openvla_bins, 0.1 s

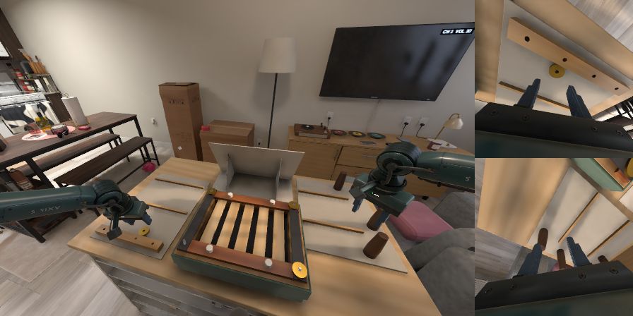R 385 169 471, 14 81 57, -50 -44 74, 50. L -362 237 589, -1 66 75, -100 0 -2, 52. Base. Camera 580, 0 -86 -52

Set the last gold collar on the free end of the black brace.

128 128 128 128 128 128 116 128 129 128 128 128 128 121 128 128 128
